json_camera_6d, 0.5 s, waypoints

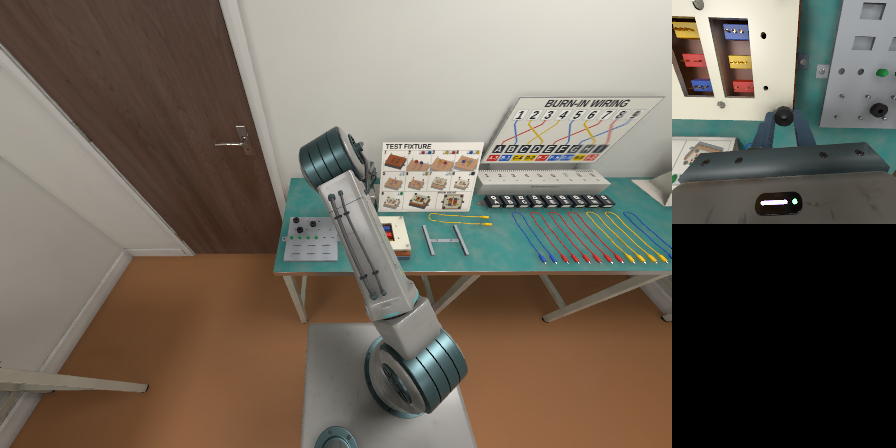R 86 -35 908, 0 63 78, -99 9 -8, 26. Base. Camera 1573, 0 -63 -78
{"arm": {"position": [0.086, -0.035, 0.908], "rotation": [0.116, 0.774, -0.623, -0.993, 0.087, -0.077], "gripper": 0.026}, "base": [0.000, 0.000, 0.000]}

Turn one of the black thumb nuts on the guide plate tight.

{"arm": {"position": [0.085, -0.035, 0.908], "rotation": [0.069, 0.777, -0.626, -0.998, 0.051, -0.047], "gripper": 0.041}, "base": [0.000, 0.000, 0.001]}
